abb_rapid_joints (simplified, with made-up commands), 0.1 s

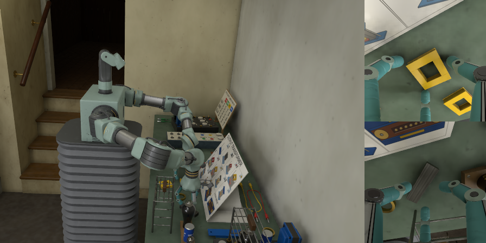R joints 95 53 -117 110 -118 80 -11, 451 -294 902, 0 0 -100, -70 -72 0, 54, tips 0 -35 146, 31 17 146, -31 17 146. L joints 84 6 -108 90 -121 84 -24, 457 -35 865, 0 0 -100, 7 -100 0, 82, tips 0 49 147, 43 -25 147, -43 -24 147. Torso joints 418. Base. Camera 287 -1503 1779, 8 93 -36, 100 -5 8
T_ROB_R: MoveAbsJ [94.9,52.8,-116.8,109.7,-117.8,79.5,-11.0], v10, fine, tool0;
T_ROB_R: g_MoveTo 54.1;
T_ROB_R: Set_thumb [0.0,-34.8,146.3];
T_ROB_R: Set_index [30.5,17.4,146.5];
T_ROB_R: Set_middle [-30.5,17.5,146.5];
T_ROB_L: MoveAbsJ [84.2,5.9,-108.3,90.0,-120.7,84.4,-24.5], v10, fine, tool0;
T_ROB_L: g_MoveTo 82.4;
T_ROB_L: Set_thumb [0.0,49.0,146.9];
T_ROB_L: Set_index [42.8,-24.6,146.6];
T_ROB_L: Set_middle [-42.7,-24.4,146.8];
Set_torso [418.3];
Set_base [0.0,0.0,0.0];

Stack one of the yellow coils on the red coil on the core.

T_ROB_R: g_MoveTo 53.9;
T_ROB_R: Set_thumb [0.0,-34.7,145.8];
T_ROB_R: Set_index [30.7,17.0,146.6];
T_ROB_R: Set_middle [-30.7,17.1,146.6];
T_ROB_L: MoveAbsJ [84.3,6.0,-108.3,90.1,-120.7,84.4,-24.4], v10, fine, tool0;
T_ROB_L: g_MoveTo 74.4;
T_ROB_L: Set_thumb [0.0,44.5,146.9];
T_ROB_L: Set_index [38.8,-22.6,146.6];
T_ROB_L: Set_middle [-38.7,-22.4,146.8];
Set_base [0.1,0.0,0.0];
